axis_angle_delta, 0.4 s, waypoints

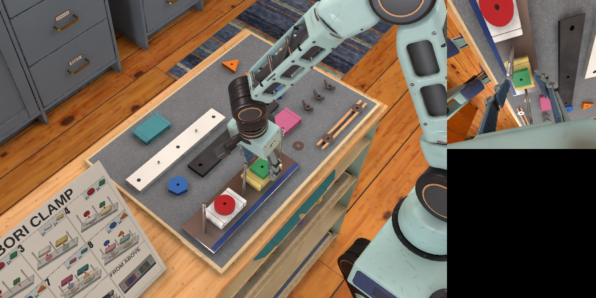R 410 40 79, 0 -24 -97, 100 1 0, 63. Base. Camera -1 648 1064, 40 -47 -79, -75 -66 0

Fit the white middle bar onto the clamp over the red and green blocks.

position: 3.3 1.0 3.4; rotation: 1.00 0.03 0.04 2.5
base: 0.0 0.0 0.0
